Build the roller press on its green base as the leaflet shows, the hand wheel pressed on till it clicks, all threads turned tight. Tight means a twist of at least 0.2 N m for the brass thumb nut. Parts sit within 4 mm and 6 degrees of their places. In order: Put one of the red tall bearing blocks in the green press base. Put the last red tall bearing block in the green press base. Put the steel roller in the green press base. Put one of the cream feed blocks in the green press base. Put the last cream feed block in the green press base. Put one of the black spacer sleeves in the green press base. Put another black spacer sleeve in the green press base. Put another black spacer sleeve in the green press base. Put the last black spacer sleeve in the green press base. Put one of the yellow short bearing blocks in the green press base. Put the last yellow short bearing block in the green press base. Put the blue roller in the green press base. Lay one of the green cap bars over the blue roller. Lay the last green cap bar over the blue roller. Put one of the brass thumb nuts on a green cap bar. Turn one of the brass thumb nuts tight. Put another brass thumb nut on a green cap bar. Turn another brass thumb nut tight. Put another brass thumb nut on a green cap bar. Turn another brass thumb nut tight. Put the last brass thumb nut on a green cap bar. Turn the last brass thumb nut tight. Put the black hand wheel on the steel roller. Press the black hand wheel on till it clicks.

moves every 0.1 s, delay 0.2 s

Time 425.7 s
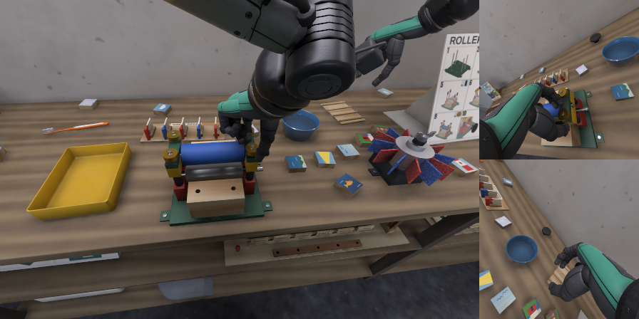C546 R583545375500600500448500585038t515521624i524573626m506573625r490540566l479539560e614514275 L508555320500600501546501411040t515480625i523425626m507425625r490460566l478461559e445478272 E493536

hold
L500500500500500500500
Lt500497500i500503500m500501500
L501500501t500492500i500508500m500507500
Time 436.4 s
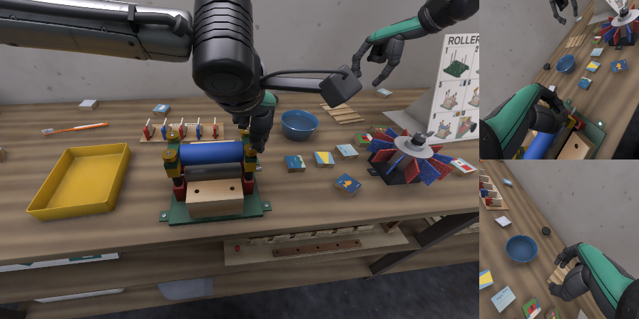C546 R583545376499600500448499585038t515521624i524573626m506573625r490540566l479539560e614514275 L510555320499600501466500406000t525456620i523445623m506439625r490459557l478459551e416501280 E493536

L494501502499539500500t488508503i500501500m500503499
L493501502499531500500t488510504i499500500m500502500r500500501l500500501
L493501503499518500500i500501500r500501502e499510502
Lt488512505i500501500m500501500r500501503l501501503
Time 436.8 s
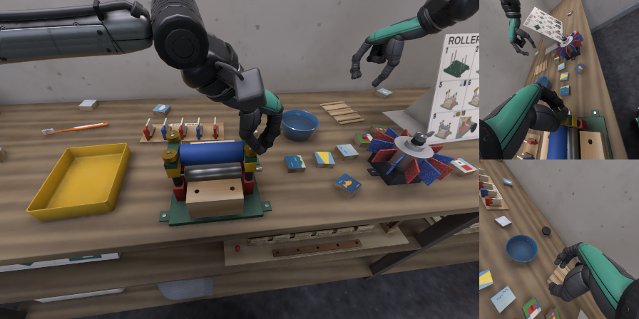C546 R583546376499600500448499585038t515521624i524573626m506573625r490540566l479539560e613514276 L511555320500600501413500451000t528452619i524442625m506442625r490457556l478458551e409512280 E493536

Lr500501503
Li500501500m500501500r500501503l501501503
Lt490513505
L495501503t490516505i500497500m500497500r500500502
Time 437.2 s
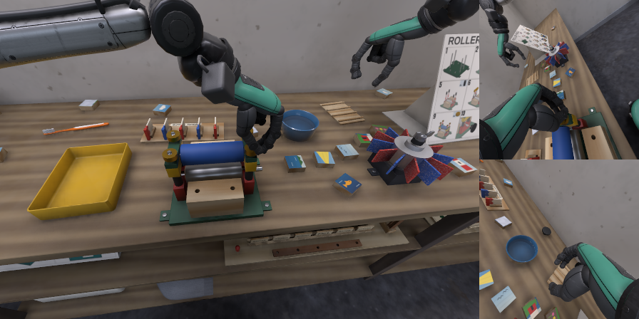C545 R583545376499600500448499585038t515521624i524573626m506573625r490540566l479539560e614514276 L511555320501600501406501466000t528452619i524441625m506442625r490458559l479459553e410514281 E493536

L496500503t489522505i500491500m500491500r500500503l501501503
L497499502t488526505i500487500m500487500r500499503l500502503
L497499502t487525504m500489500r500500502
L496499502t485526504r500500502l500500502
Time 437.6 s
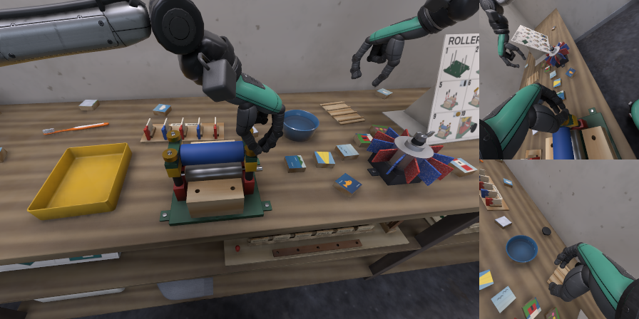C546 R583545376499600500448499585038t515521624i524573626m506573625r490540566l479539560e614514276 L511554320501600501406501466006t527457620i524436625m506436625r490459562l479460557e410514281 E493536

L495500503t483525503
L495500503t481527502
L497501501t488518500r500501501l500500501
Lt501498500
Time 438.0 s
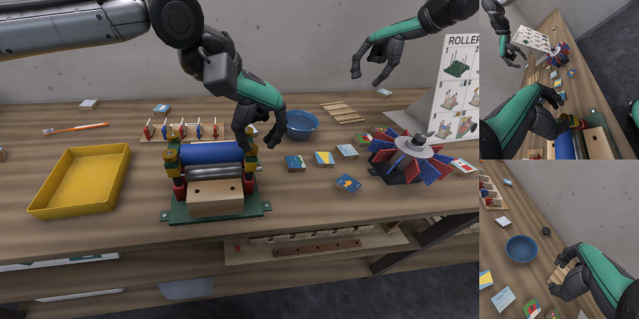C546 R583546376499600500448499585038t515521624i524573626m506573625r490540566l479539560e614514275 L511553320500600501406501465038t514481624i524428625m506428625r490459565l479461559e410513281 E493536

L501499499499498501500t506490501
L500499500500489500500
L499499501500477500500t504494500
L498500502500466500500e504475494
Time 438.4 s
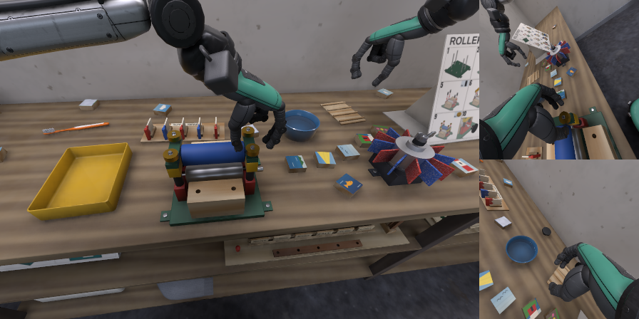C546 R583545376500600500448500585038t515521624i524573626m506573625r490540566l479539560e614514275 L510553320500600500407500463040t512483625i524428625m506428625r490460566l479461560e411513281 E493536

L499499502501459500500
L499499501501461500500
L500499500501469500500
L499500501500482500500
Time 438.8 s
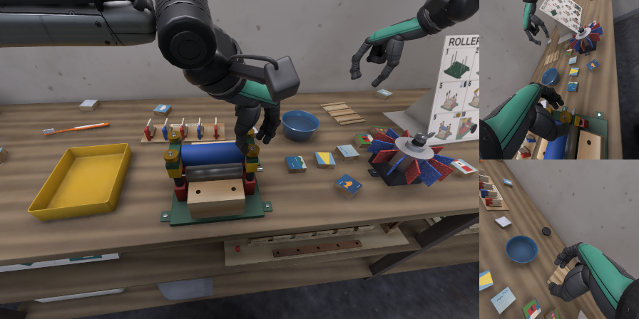C546 R583546376500600500447500585038t515521624i524573626m506573625r490540566l479539560e614514275 L510553321500600500430500429036t515479624i524428625m506428625r490460566l479461560e412505279 E493536

L500500501500493500500
hold
L500499499
Lt500498500i500503500m500503500
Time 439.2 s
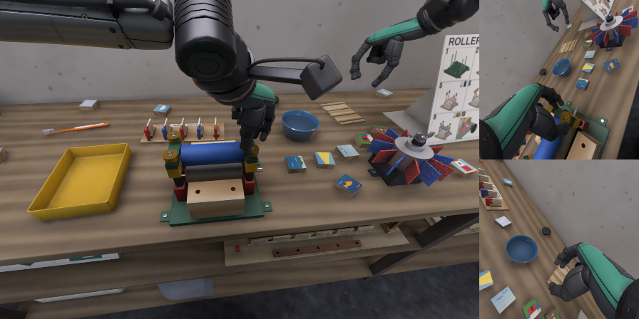C546 R583546376500600500448500585038t515521624i524573626m506573625r490540566l479539560e614514275 L510554321500600500454500411036t515479624i524428625m506428625r490460566l479461560e415501279 E493536

L499501495t500492500i500508500m500508500
L499504493t500495499i500502499m500502499
L499505494t502476493i499511497m500511496r500500498l500499498
L499505496t500498500i500504500m500504500r500500501l501500500
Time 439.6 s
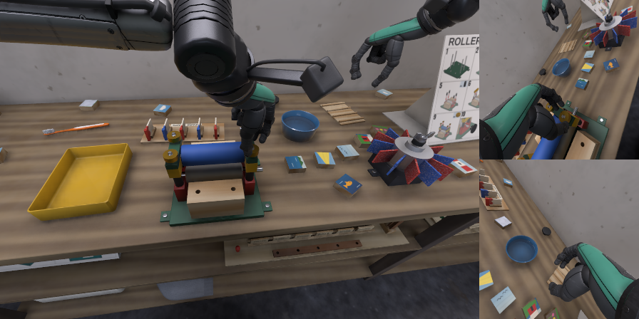C546 R583546376500600500448500585038t515521624i524573626m506573625r490540566l479539560e614514275 L509554320500600500454500411027t515475624i524433625m506433625r490460566l479461560e415500279 E493536

L499503498t500506501i500501501m500502501r500500501
L500503499t500500501m500501500r500500501
Lt500496499r500500499l500500499
Lt500492498i500502499m500504498r500500498l500500498
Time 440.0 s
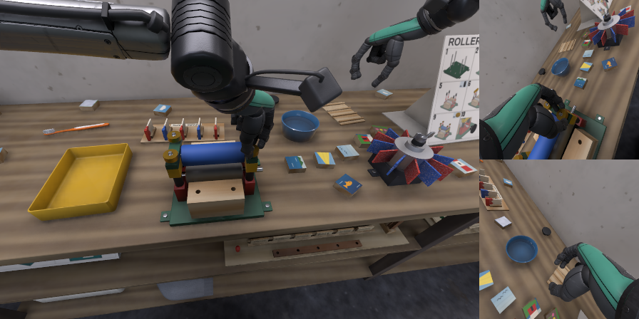C545 R583546376500600500448500585038t515521624i524573626m506573625r490540566l479539560e614514275 L509555319500600501454500411022t515472624i524435625m506434625r490460566l479461560e414501279 E493536

Lt500492498i500504499m500505499r500500497
L500500499500501500500t500492498m500507499l500499498
L500500500500510500500t501491498i499504499m500507498
L499500500499520500500t501490498i499504499m500508498r499499499e489508497
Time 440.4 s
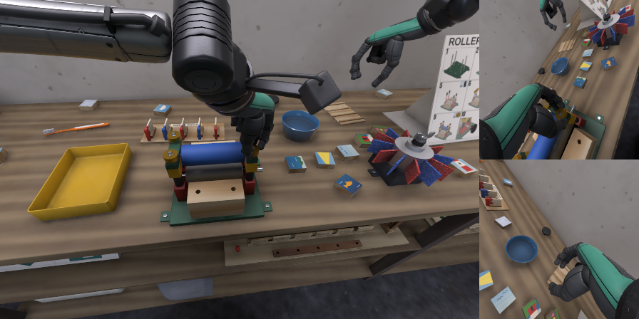C546 R583546376500600500448500585038t515521624i524573626m506573625r490540566l479539560e614514275 L509556319500600500453500412019t515468623i524436625m506433625r491460564l479461558e415501279 E493536

L499500499499531500500t501488497i499505499m500508497l500500499
L499501499499538500500t499488496i499506498r500500499
L500501499500536500500t497487496i499507498m500508497r500500499
L500500499500528500500t495487496i499508498m500509497
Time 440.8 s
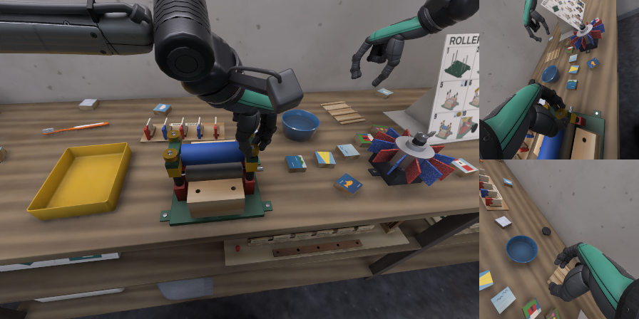C546 R583545375500600500448500585038t515521624i524573626m506573625r490540566l479539560e614514275 L509555319499600500428500431017t519468624i524436625m506435625r490459562l479460556e411504278 E493536

L500500499500517500500t492486495m500509497l500500499
Lt492485495i499506498m500512496r500500499
Lt493483494m500513495
Li499505498r500499499
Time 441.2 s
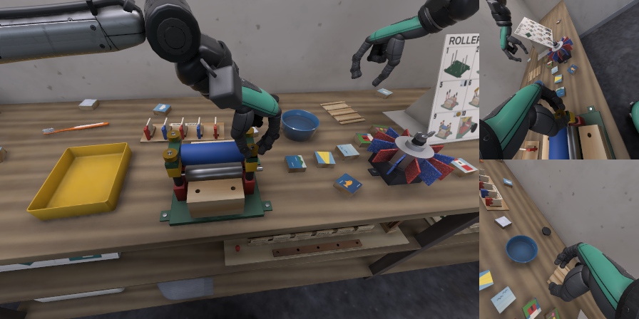C546 R583545376499600500448499585038t515521624i524573626m506573625r490540566l479539560e614514276 L509555319500600500409500459014t520466623i523440624m506435625r490459562l478460556e409512280 E493536

Lt494487495i500504499m500510496
Lt498496499i500501500m500504499r499500500
Lt500501500i500499500m499500500r500501501
Lt500501500i500499500m500499500
Lt499502500i500498500m500498500
L499500501t498502500i500498500m500498500
Lt497507500i500494500m500494500l500500501
Lt495512501i500488501m500492500r500500502l500500502
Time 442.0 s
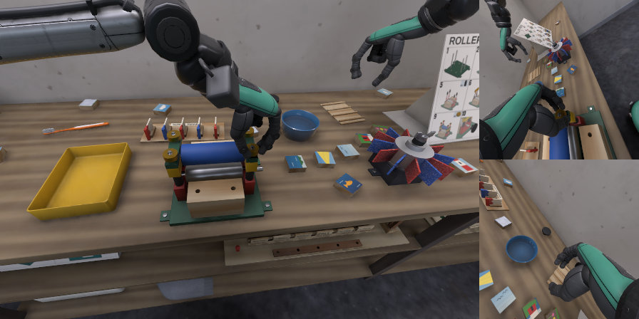C546 R583545376500600500448500585038t515521624i524573626m506573625r490540566l479539560e614514275 L509555319500600500409500459017t522468624i523438624m506433625r490460561l478460555e409512280 E493536

Lt495512501m500495500l501501502
Lt496507501i500494501r500500502l501501503
Lt498502500r500500502l500500502
Lr500500502l500500502
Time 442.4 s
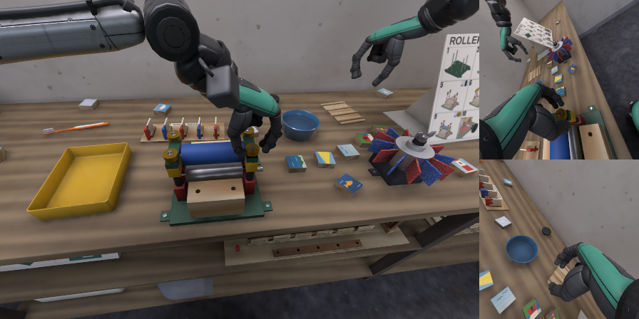C546 R583545375500600500448500585038t515521624i524573626m506573625r490540566l479539560e614514275 L509555319500600500409500459037t517479624i524427625m506426625r490460563l478461557e409512279 E493536

Lr500500502
hold
L500499500
L500498500
L500496500
L500495499
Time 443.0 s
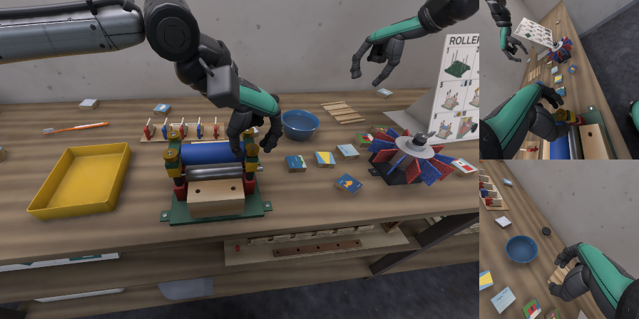C546 R583545376500600500448500585038t515521624i524573626m506573625r490540566l479539560e614514275 L509555319499600500409500459040t515481624i524426626m506426625r490460566l478461560e409512280 E493536

L500494499
L500494499
L500495500
L500497500
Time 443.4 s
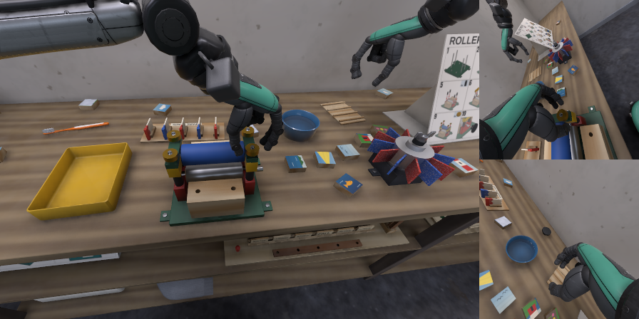C546 R583545376500600500448500585038t515521624i524573626m506573625r490540566l479539560e614514275 L509553319499600500409500459040t515481624i524426626m506426625r490460566l478461560e409511279 E493536

L500498500
hold
hold
hold
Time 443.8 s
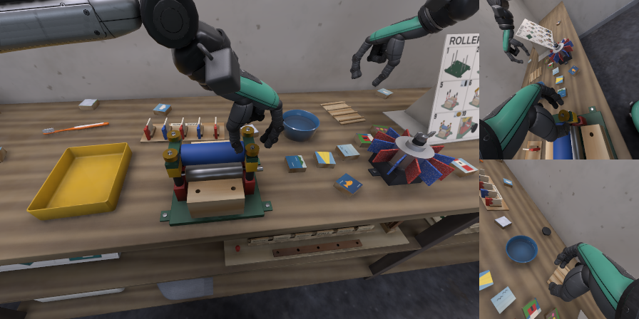C546 R583545376500600500448500585038t515521624i524573626m506573625r490540566l479539560e614514275 L509552319499600500409500459040t515481624i524426626m506426625r490460566l478461560e409511279 E493536

hold
R493503506502498498500t500494500i500506500m500506500 L499490500e500493498
R484508513505495495500t500488500i500512500m500512500 L496480500500499500500e499490496
R473514522509492491500t500484500i500516500m500516500 L481477501500495500500e488491489
R464517529513489489500 L462481503500491500500e475495480
R458522534515487487500 L446485504500487500500e466499472
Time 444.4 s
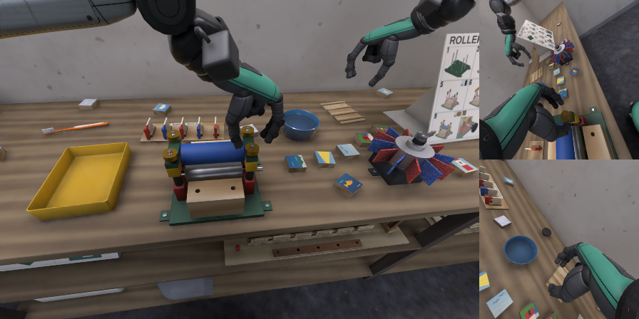C546 R581547378503600503445499583049t515515624i524579626m506579625r490540566l479539560e612514277 L509548319499600500409500458040t515481624i524426626m506426625r490460566l478461560e409509279 E493536

R455522536516487486500 L437487505500485500500e462501465
R455523536516486486500 L435489505499483500500
R456524536516486486500 L434490505499483500500
R457525537516486487500 L435490505500484501500
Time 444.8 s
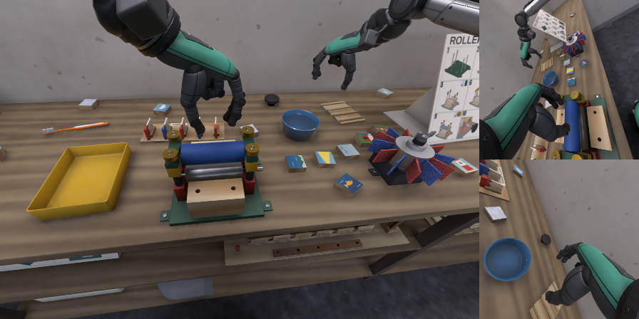C546 R566555392517596523431495572072t515504624i524590626m506590625r490540566l479539560e604514286 L489542320500600501417500444040t515481624i524426626m506426625r490460566l478461560e396508268 E493536

R457524537516486487500 L435491505500484501500
R459523535516487487500 L435491505500483501500e480506464
R462522532515488488500 L434491505500483501500
R471517524512491491500 L434490504500484501500
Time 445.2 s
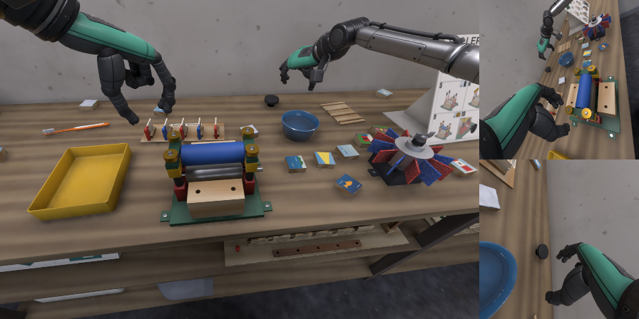C546 R548565408528584547417496556072t515504624i524590626m506590625r490540566l479539560e590520297 L463538323500600501433501426040t515481624i524426626m506426625r490460566l478461560e384512253 E493536

R481510516508494494500 L435491504499484500500
R492504509504497497500 L438492504499484500500
L442492504500485501500
R500500500 L455493503500489501500
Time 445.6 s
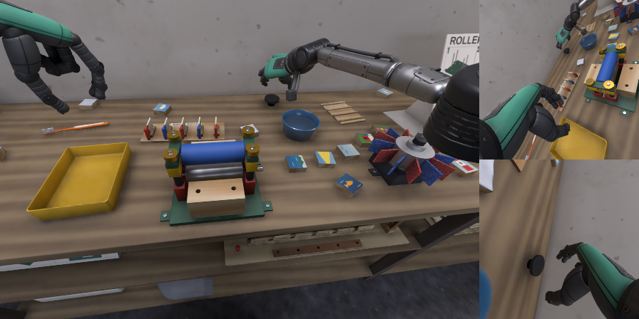C546 R536571419531571564410499544072t515504624i524590626m506590625r490540566l479539560e576526302 L436534324500600500452500412040t515481624i524426626m506426625r490460566l478461560e378515240 E493536

R500500499501500500500 L470495502500492501500
L486498501
L496499501
hold
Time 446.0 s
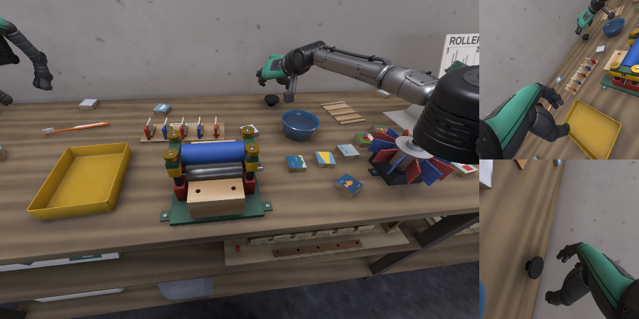C546 R535571420530570565410500543072t515504624i524590626m506590625r490540566l479539560e575527303 L416531326500600500468500405040t515481624i524426626m506426625r490460566l478461560e376518234 E493536

hold
hold
hold
hold
L501499499
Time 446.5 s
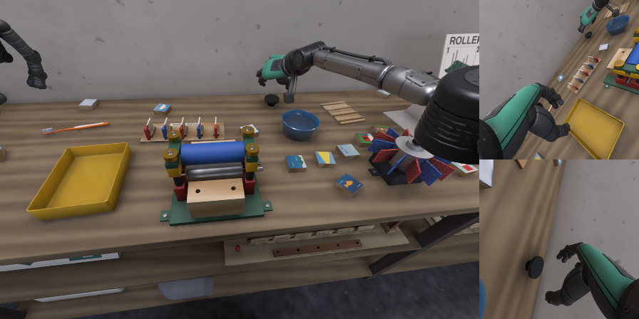C546 R535571420531569565410500543072t515504624i524590626m506590625r490540566l479539560e575527303 L415531326500600500468500405040t515481624i524426626m506426625r490460566l478461560e376518234 E493536

hold
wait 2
R499507502500505500500e491496502 L500500500
R497515503499511500500
R495521504500514500500
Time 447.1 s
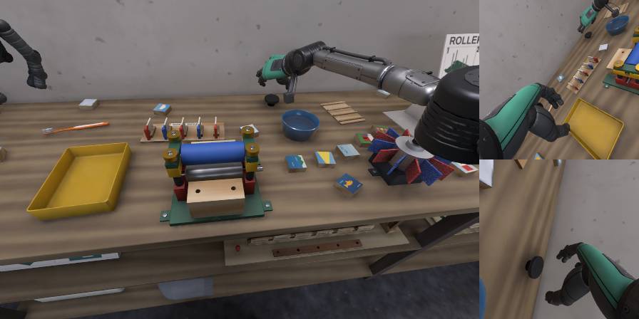C546 R535571420531569565410500543072t515504624i524590626m506590625r490540566l479539560e575527303 L415531326500600500468500405040t515481624i524426626m506426625r490460566l478461560e376518234 E493536

R494524503500514500500
R496524502500509499500
R499520501500504500500
R501512500
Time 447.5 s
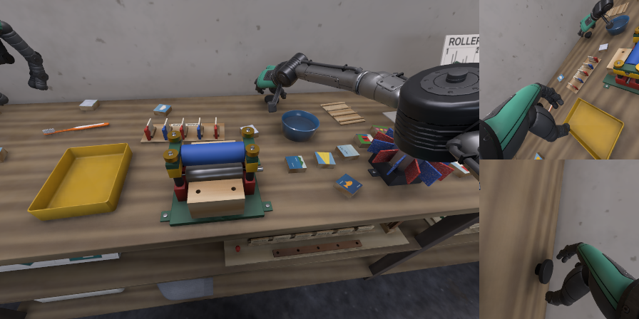C546 R534581421542570558419500559072t515504624i524590626m506590625r490540566l479539560e567527304 L415532326500600500468500405040t515481624i524426626m506426625r490460566l478461560e376518234 E493536

hold
hold
hold
R500499499t500505500i500498500m500497500
R500498498t500511500i500492500m500491500
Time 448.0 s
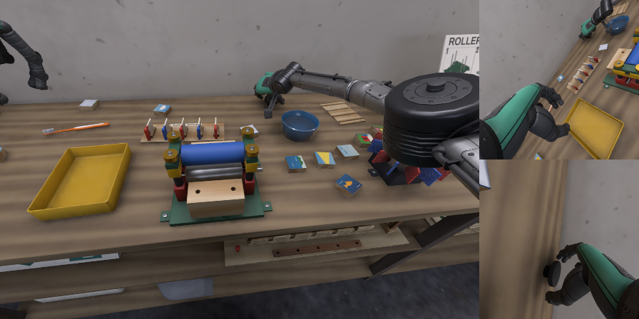C546 R534585421543570557420500560072t515504624i524590626m506590625r490540566l479539560e564530305 L415532326500600500468500405040t515481624i524426626m506426625r490460566l478461560e376518234 E493536

Rt500514500i500489500m500488500
Rt500513500i500489500m500488500
Rt500510500i500488500m500488500
Rt501504500i500497500m500498500
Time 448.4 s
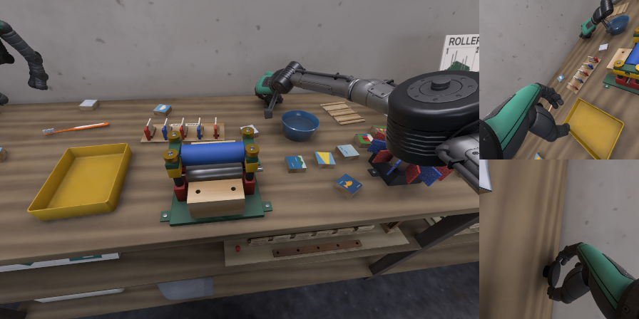C546 R534585421543570557420500560051t515515624i524581626m506581625r490540566l479539560e565530305 L415532326500600500468500405040t515481624i524426626m506426625r490460566l478461560e376518234 E493536

Rt502521496i499490498m500494498r500501498l500500498
Rt504537489i498483496m499487495r500500497
Rt504540486i498479495m499483494l501500497
Rt505541485i497476495m499479493r500500497l501501497
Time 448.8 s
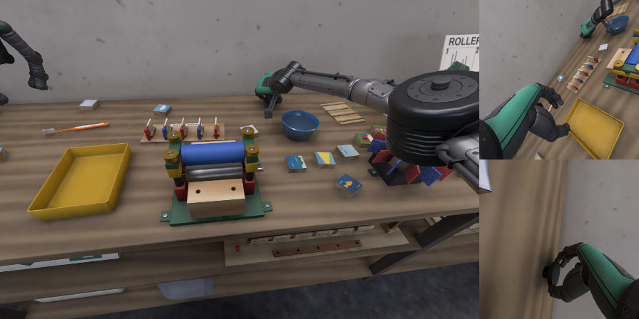C546 R534585421543570557420500560046t514517624i524579626m506577625r490540565l479539559e565530305 L415532326500600500468500405040t515481624i524426626m506426625r490460566l478461560e376518234 E493536

Rm500478492r500500497
Ri498475494r500500497l501500498
R500500500r500500497l500500498
R500499500
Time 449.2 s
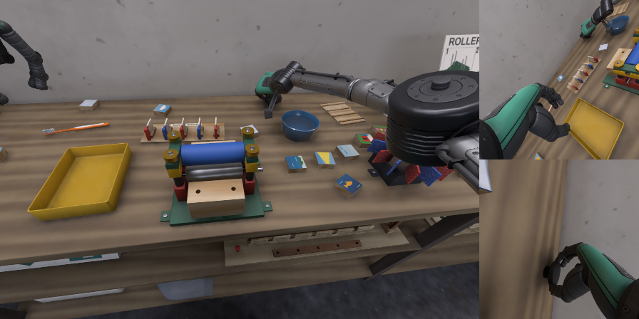C546 R534585421543570557420500560044t514519624i524579625m506577626r490540561l479540556e565530305 L415532326500600500468500405040t515481624i524426626m506426625r490460566l478461560e376518234 E493536

R500491500t506537487i497477495m499479493r500501497l500500498
R500482499t505530492i497482497m499483495l500501498
R500473491497503502500t505529492r500501498l500501498
R499471480492506506500m499484495
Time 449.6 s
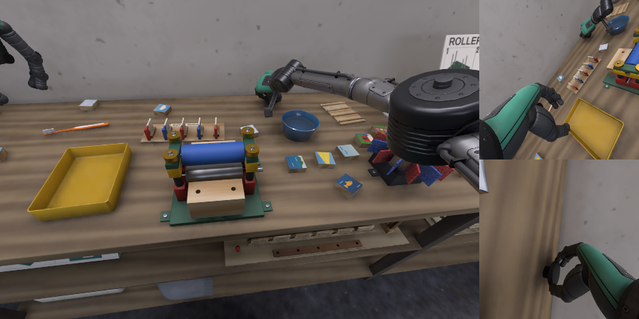C546 R534583421543570557420500560044t514519624i525579625m507577626r490541558l479540553e565529305 L415532326500600500468500405040t515481624i524426626m506426625r490460566l478461560e376518234 E493536

R498471466486511511500t504531490i498480496m499483494r500501499l500501499e523468493
R498475453480515515500t504535489i498478496m500481494
R499478446478518517500t505539487i498476495m500479493r499501499
R499481445477518519500t505541485i497475494m500479492r499501499
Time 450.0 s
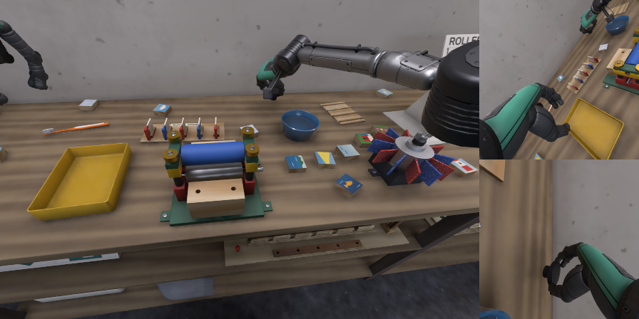C546 R533572410541581542427500569044t515519624i524579626m505577626r490542557l478541551e572520303 L415531326500600500468500405040t515481624i524426626m506426625r490460566l478461560e376518234 E493536

R500487445478518520500e531486485
R500491444479518521500r500501500 Le500498497
R501496444480518522500t507535487i495465492m500495500
R501497444481518523500
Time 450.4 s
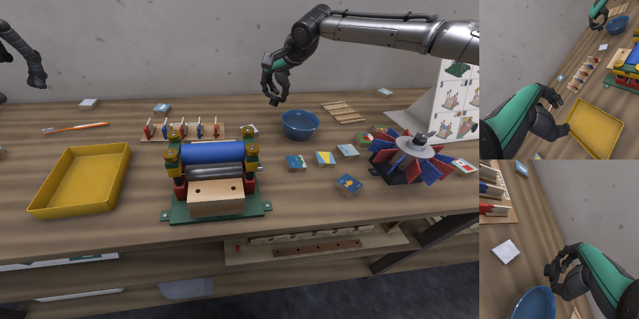C546 R532566390526596511443505582032t513524623i526584626m506560619r490542556l478541551e585511297 L415531326500600500468500405040t515481624i524426626m506426625r490460566l478461560e376518234 E493536

R502501443482517524500t509532487m500500501
R502503443483517525500t509530489i497469494m500501501
R502506442484518526500t508527491i497471495m500503501e544514464
R502508442485518526500t507524492i497472495m500504501
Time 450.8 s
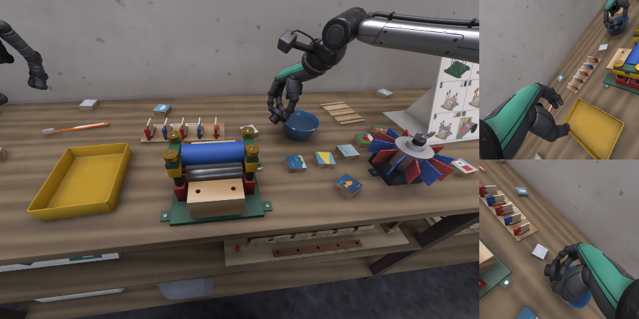C546 R531566363489598482464513592030t513525623i524585626m506555619r490543556l478541551e601512288 L415532326500600500468500405040t515481624i524426626m506426625r490460566l478461560e376517234 E493536

R502510442487518526500t506523493i496473496m500504501
R502512445488517525500t506522493i496469494
R500517457491513520500t505525492i497468494m500500501
R497522471494508514500t505529490i497467493m500497499
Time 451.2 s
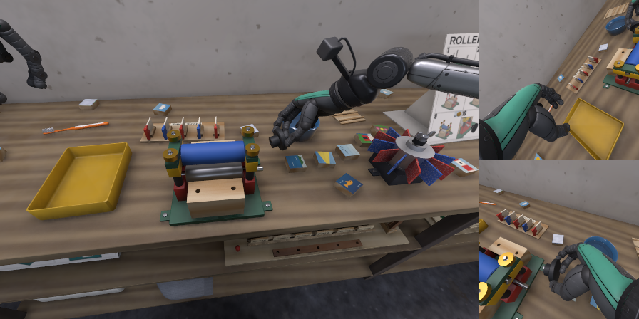C546 R530569339450582473482521596033t515524624i524585626m506560621r490543556l478541551e618519271 L415531326500600500468500405040t515481624i524426626m506426625r490460566l478461560e376517234 E493536

R495525485497504507500t505532489i497467493
R496522495i497466493m500496499
R498513499499500500500t505531489i497467493m500498500
Rt505530490
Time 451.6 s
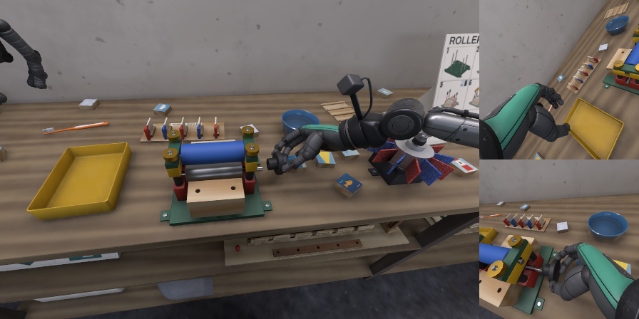C546 R528577328434570474489525596032t515524624i524584626m506557620r490543556l478541551e625526259 L415531326500600500468500405040t515481624i524426626m506426625r490460566l478461560e376517234 E493536

R500500500t506529491i496471495m500501501
Rt506527492i497472495m500502501
Rt506525493i497473496m500503501
Ri497469494m500502500
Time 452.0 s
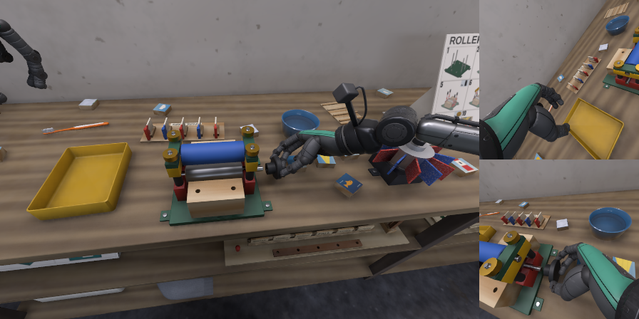C546 R528579328434570473488526596031t515524624i524584626m506556621r490543556l478541551e625527260 L415531326500600500468500405040t515481624i524426626m506426625r490460566l478461560e376517234 E493536

R500499500t505526492
Rt505530490i497468493m500498499
Ri497469493
Rt505531489i497468493
hold
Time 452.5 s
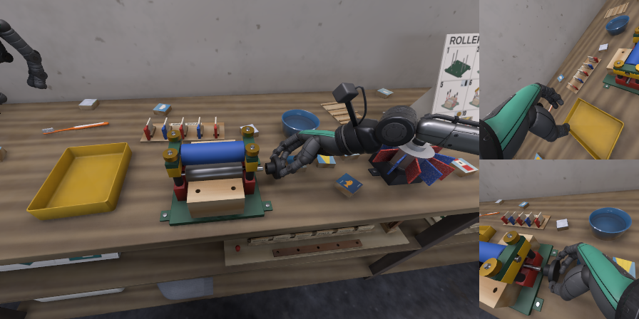C546 R528579328434570473488526596032t516523624i524583626m506557621r490543556l478541551e625527260 L415531326500600500468500405040t515481624i524426626m506426625r490460566l478461560e376517234 E493536

Rt505530490
R499498499500501501500
R497497497500502502500t505528491i497469494m500501501
R495496496500503502500i498471494
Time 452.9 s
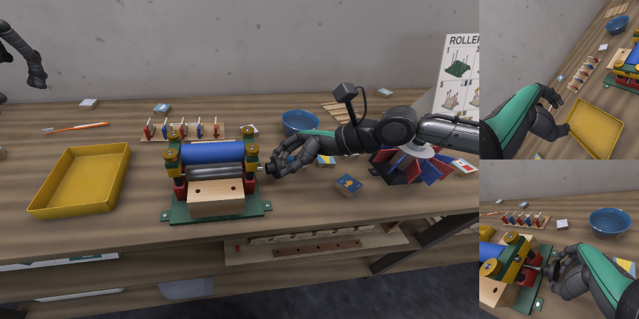C546 R528579328434570473489526596032t515523624i524583626m506556620r490543556l478541551e625527260 L415531326500600500468500405040t515481624i524426626m506426625r490460566l478461560e376517234 E493536

R494498497
R493499498t505526492m500501500
R493500499i496473495
R494499499t505524493i496474495m500502500
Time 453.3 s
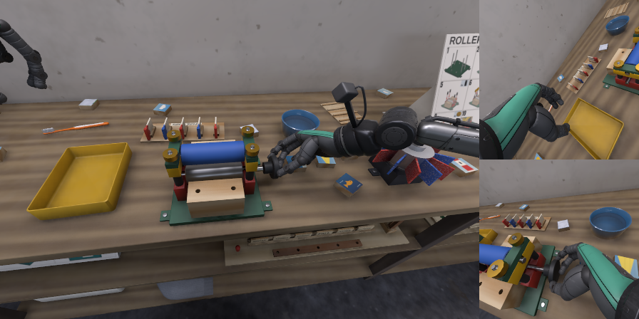C546 R526578327432569475491526596032t515523624i525583626m506557621r490543556l478541551e625527259 L415531326500600500468500405040t515481624i524426626m506426625r490460566l478461560e376517234 E493536

Ri496471494
R499499499500500501500t505526492i497470494m501500500
Rt505529490i497469493m500498499
R501500500t506530490
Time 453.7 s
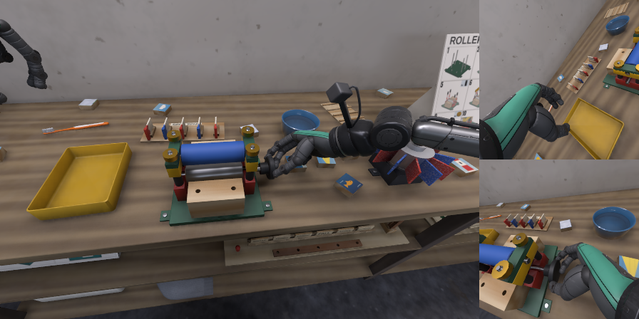C546 R524578327432569475491526596033t515523624i524583626m506559621r490543556l478541551e624526261 L415531326500600500468500405040t515481624i524426626m506426625r490460566l478461560e376517234 E493536

Rt506531489i497468493m500498499
hold
R498499499500500499500t503516496i499483498
R495499499500501499500t499500500i501500500m500501500
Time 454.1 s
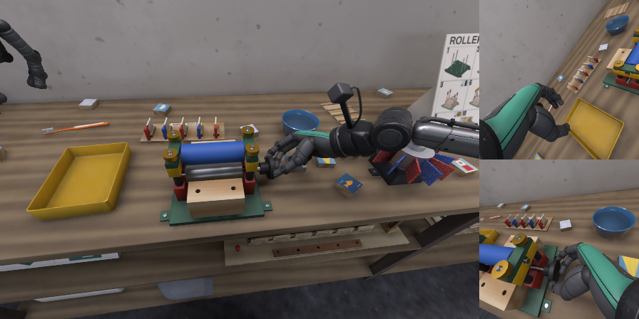C546 R524578327431568475491526596032t515523624i523583626m506557620r490543556l478541551e624526261 L415531326500600500468500405040t515481624i524426626m506426625r490460566l478461560e376517234 E493536

R493499499500501499500t500499500i500501500m500502500
R492500499500501499500t500499500i500501500m500503501
R494500499500501499500e497495506
hold
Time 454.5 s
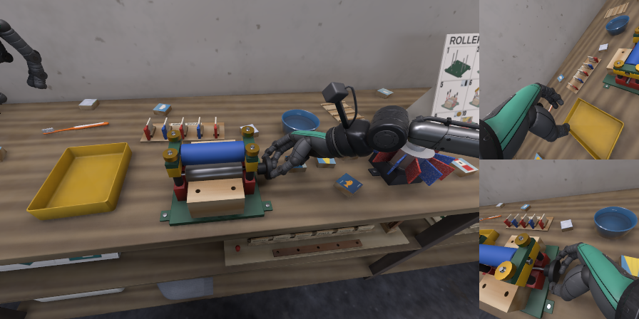C546 R522578327432569476492526596036t514521624i524586626m506558620r490543556l478541551e624526262 L415531326500600500468500405040t515481624i524426626m506426625r490460566l478461560e376517234 E493536

hold
Ri499499500
hold
Rt501501500
Rt501502500i500501500m500506504r500499505l500499504
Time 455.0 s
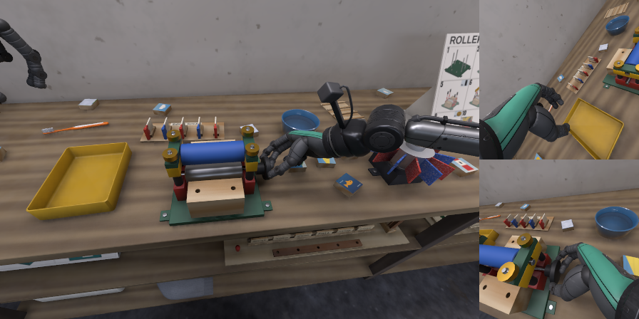C546 R521578327432569476493526596037t514521624i524586626m506559621r490543556l478541551e623525263 L415531326500600500468500405040t515481624i524426626m506426625r490460566l478461560e376517234 E493536

R500499499t500501500m500502501r500499502l500499501
R501499499t500499500m500501500r500500499l500500499
Rt500498500i500501500r500500498l500501498
R501500500t500497500i500502500m500501499r500501498
R502501502501497499500t500496500i500503500m500502500
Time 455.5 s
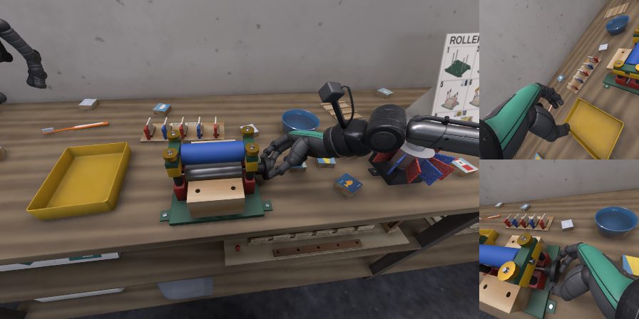C546 R521578327432569476493526596038t515521624i523587626m506560621r490542557l478541552e623525263 L415531326500600500468500405040t515481624i524426626m506426625r490460566l478461560e376517234 E493536

R503502505501495500500t500490500i500508500m500516503r500498502l500500502
Ri500506500m500520504r500497504l501498505
R501500502i500503499m500517503r500498506l501499503
Ri500498499m500509501l501498504
